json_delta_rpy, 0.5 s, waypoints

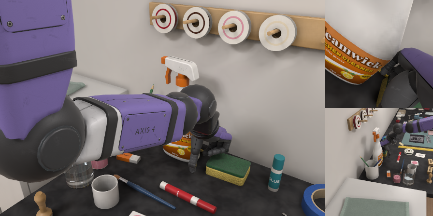R 386 23 26, -4 8 -100, 100 0 -4, 46, tips 15 0 122, 15 85 114, 6 36 87, -9 32 78, -18 32 70. Camera -167 -256 491, 72 52 -46, 58 -81 -1

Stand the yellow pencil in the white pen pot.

{"arm": {"position": {"x": 10.4, "y": -0.1, "z": 5.5}, "rotation": {"roll": -0.3, "pitch": -0.1, "yaw": -0.4}, "grip": 0.18, "thumb": {"thumb_x": 1.5, "thumb_y": 21.6, "thumb_z": -17.5}, "index": {"index_x": 1.7, "index_y": -16.5, "index_z": -8.5}, "middle": {"middle_x": 0.4, "middle_y": 0.2, "middle_z": 0.4}, "ring": {"ring_x": -0.6, "ring_y": 0.1, "ring_z": 0.2}, "little": {"little_x": 0.7, "little_y": 0.3, "little_z": 0.2}}}
